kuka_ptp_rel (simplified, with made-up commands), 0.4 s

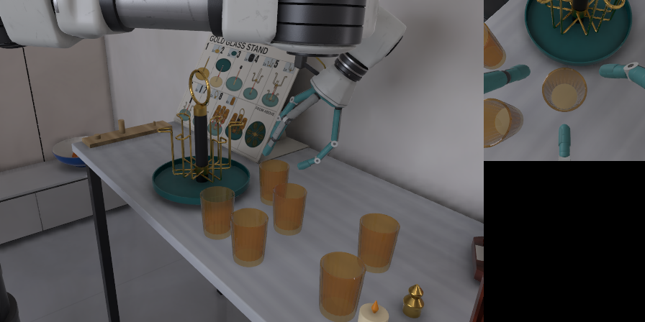R joints 107 86 -110 96 124 -85 26, 430 -461 121, -9 55 -83, 92 -26 -27, 91, tips 0 -52 200, 45 26 199, -45 26 199. Torso joints 312. Base. Camera -395 -708 482, 84 34 -41, 38 -92 1

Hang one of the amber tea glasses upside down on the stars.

PTP_REL {A1 -4.11, A2 -1.48, A3 -1.47, A4 -0.74, A5 0.16, A6 4.75, A7 -2.88}
GRIP(66.3)
SET_thumb({thumb_x 0.0, thumb_y 6.8, thumb_z -0.5})
SET_index({index_x -8.1, index_y -4.1, index_z -0.5})
SET_middle({middle_x 7.6, middle_y -4.4, middle_z -0.5})
